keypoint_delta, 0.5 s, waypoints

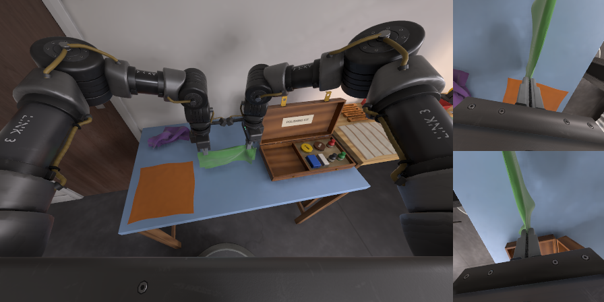R 94 500 425, -1 100 -1, -18 0 98, 2. L -89 500 392, 0 100 0, 18 0 -98, 2. Base. Head 0 52. Camera 647, 0 78 62, 100 0 0

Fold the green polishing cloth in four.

R500500500500501504502501495 L500500500498501503499501494 B500500500 E500500
